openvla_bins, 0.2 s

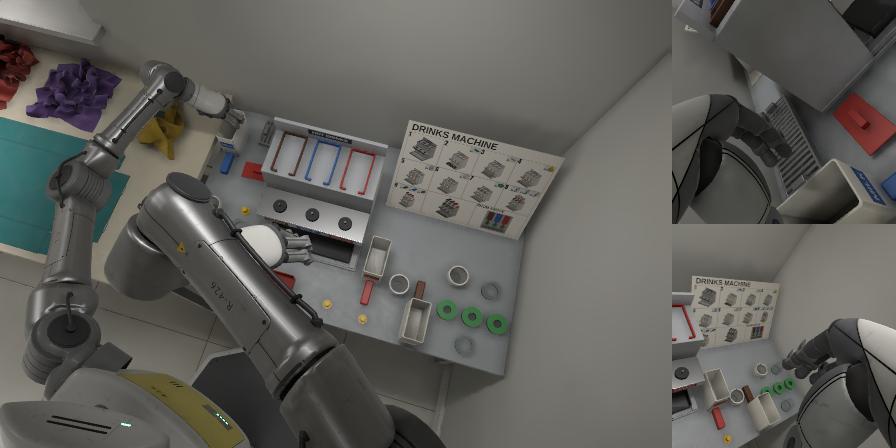R -115 56 693, 0 33 94, 94 -33 12, 104, tips 9 -10 133, 25 112 135, 7 113 135, -11 113 131. L -337 -313 1284, 7 9 99, -96 -26 10, 71, tips 11 -7 134, 26 -94 135, 7 -95 135, -11 -43 72. Base. Camera 1271, 0 -33 -94

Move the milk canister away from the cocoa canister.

128 128 128 128 128 128 255 128 128 128 128 128 128 128 128 128 128 128 128 128 128 133 128 128 128 175 128 128 128 128 128 128 128 128 128 128 128 128 128 128 128
